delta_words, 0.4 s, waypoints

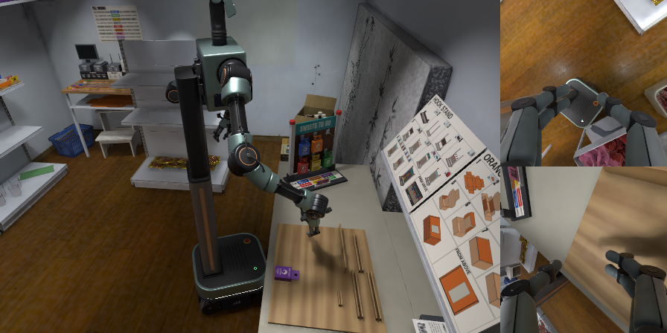R 215 967 1023, -2 85 52, 34 50 -80, 64, tips 0 -41 146, 12 40 146, -12 40 147. L -202 908 1708, -36 93 6, 68 22 70, 39, tips 0 29 146, 12 -28 146, -12 -28 147. Base. Camera 1878, -2 55 84, 100 3 0

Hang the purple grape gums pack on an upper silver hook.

R left 71 down 22 near 113 tipnear 17 cw 16 tipleft 8 open 1t500500500i500500500m500500500 L right 0 tipaway 0 open 1i500500500m500500500 B500500500
